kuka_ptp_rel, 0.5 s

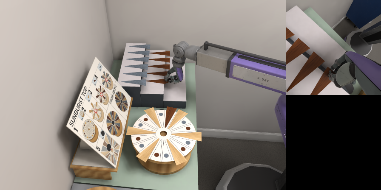R joints 29 85 133 3 -78 146, 649 -317 122, 71 3 -71, -70 -8 -71, 0, tips 15 42 121, 23 54 120, 6 53 122, -8 30 73, -17 30 64. Torso joints 691. Base. Camera 602 826 1109, 12 -71 -69, -99 -13 -4

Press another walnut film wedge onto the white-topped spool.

PTP_REL {A1 -0.31, A2 1.77, A3 3.7, A4 -0.06, A5 -1.75, A6 0.39}
GRIP(0.6)
SET_ring({ring_x 0.4, ring_y -1.8, ring_z -6.3})
SET_little({little_x 0.0, little_y 0.1, little_z -4.5})
